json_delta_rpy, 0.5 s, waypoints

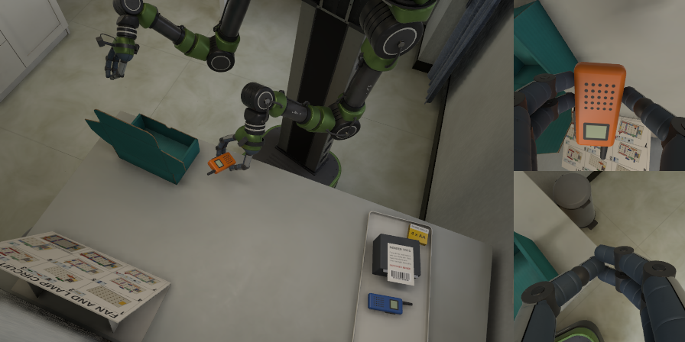R 490 -476 981, 53 -21 -82, -37 -93 1, 0, tips 0 -4 144, 12 4 146, -12 4 146. L 457 9 921, 47 -35 -81, 20 94 -29, 41, tips 0 29 145, 12 -30 146, -12 -29 146. Base. Camera 878 427 1904, -40 -29 -87, -64 77 4

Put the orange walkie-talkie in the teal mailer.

{"right": {"position": {"x": 0.1, "y": -0.4, "z": -0.3}, "thumb": {"thumb_x": 0.0, "thumb_y": 0.1, "thumb_z": -0.3}, "index": {"index_x": 0.0, "index_y": -1.0, "index_z": -0.5}, "middle": {"middle_x": 0.0, "middle_y": -1.0, "middle_z": -0.6}}, "left": {"position": {"x": 25.4, "y": -108.5, "z": -4.9}, "rotation": {"roll": 17.8, "pitch": 11.0, "yaw": -31.3}, "grip": 0.21, "thumb": {"thumb_x": 0.0, "thumb_y": -10.6, "thumb_z": -2.8}, "index": {"index_x": 0.0, "index_y": 8.9, "index_z": -1.9}, "middle": {"middle_x": 0.0, "middle_y": 8.9, "middle_z": -1.9}}}
